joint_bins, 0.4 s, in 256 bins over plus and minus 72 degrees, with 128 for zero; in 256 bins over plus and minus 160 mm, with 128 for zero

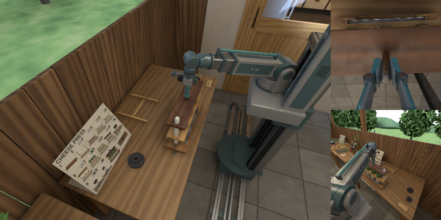R joints -30 101 37 37 0 -101 30, 507 260 305, 0 0 -100, -1 -100 0, 16. Torso joints 682. Base. Camera 339 1064 1030, 25 -64 -73, -94 -35 -1

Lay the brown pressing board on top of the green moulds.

128 127 128 128 128 129 128 92 128 128 128 128
